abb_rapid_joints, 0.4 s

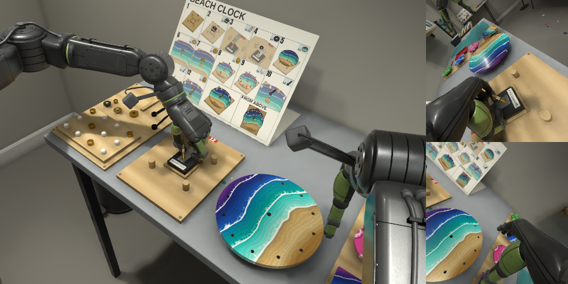R joints 97 51 -78 87 85 -71 13, 578 -242 155, -1 0 -100, 91 41 -1, 96, tips 15 -12 123, 21 106 124, 4 106 125, -13 107 122, -28 104 102. L joints 88 41 -90 90 107 -55 -31, 515 97 19, 0 -1 -100, -27 96 -1, 7, tips 18 -31 106, 18 -62 108, 7 -44 65, -10 -42 58, -22 -41 53. Torso joints 335. Base. Camera 204 -349 571, 48 56 -68, 79 -61 6
T_ROB_R: MoveAbsJ [96.6,50.8,-78.0,87.4,85.4,-71.4,13.4], vmax, fine, tool0;
T_ROB_R: g_MoveTo 96.0;
T_ROB_R: Set_thumb [15.0,-12.1,123.1];
T_ROB_R: Set_index [21.1,105.7,124.2];
T_ROB_R: Set_middle [4.0,106.3,125.3];
T_ROB_R: Set_ring [-12.5,106.7,121.6];
T_ROB_R: Set_little [-28.1,104.4,102.2];
T_ROB_L: MoveAbsJ [87.5,41.1,-90.2,90.2,106.9,-54.6,-31.5], vmax, fine, tool0;
T_ROB_L: g_MoveTo 6.8;
T_ROB_L: Set_thumb [17.9,-31.2,106.4];
T_ROB_L: Set_index [18.1,-61.8,108.0];
T_ROB_L: Set_middle [6.5,-44.3,65.3];
T_ROB_L: Set_ring [-10.4,-41.5,58.4];
T_ROB_L: Set_little [-21.7,-41.0,52.8];
Set_torso [335.0];
Set_base [0.0,0.0,0.0];

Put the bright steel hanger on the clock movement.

T_ROB_R: Set_thumb [14.9,-12.0,123.1];
T_ROB_R: Set_ring [-12.6,106.7,121.6];
T_ROB_R: Set_little [-28.2,104.3,102.2];
T_ROB_L: g_MoveTo 8.7;
T_ROB_L: Set_thumb [17.9,-29.2,106.4];
T_ROB_L: Set_index [18.1,-63.8,108.0];
T_ROB_L: Set_middle [6.6,-44.3,65.3];
T_ROB_L: Set_ring [-10.2,-41.3,58.6];
T_ROB_L: Set_little [-21.2,-40.6,53.1];
